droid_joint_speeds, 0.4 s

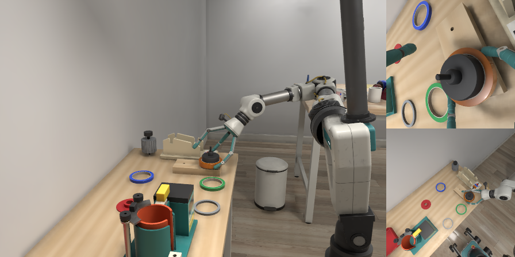R joints 70 102 -67 127 -85 35 -7, 519 -296 70, 63 37 -69, -59 -35 -73, 118, tips 0 -71 200, 54 33 200, -53 33 201. Torso joints 218. Base. Camera 285 955 596, 22 -93 -30, -98 -22 -2

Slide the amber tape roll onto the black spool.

[0.00, 0.00, 0.00, 0.00, 0.00, 0.00, 0.00, 0.31, 0.000, 0.000, 0.000, 0.015, 0.003, -0.001, -0.020, 0.004, -0.003, 0.000, 0.000, 0.000, 0.000]
